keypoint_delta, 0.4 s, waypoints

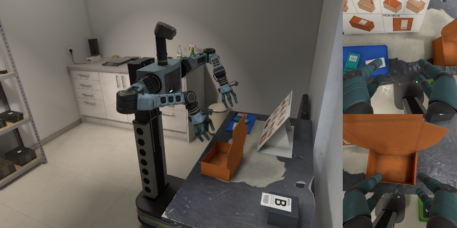R 142 629 1123, 43 90 -8, -42 12 -90, 69, tips 18 -43 131, 19 43 131, -19 43 131, -19 -43 131. L 349 629 1501, 30 90 -32, -52 -13 -84, 69, tips 18 43 131, 19 -42 131, -19 -43 131, -19 43 131. Base. Camera 856, -3 41 91, 100 7 0

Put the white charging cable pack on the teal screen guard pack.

R500500501t500500500i500500500m500500500r500500499 L632555572439534562430514579t500500500i500500500m500500500r500501500 B500500500
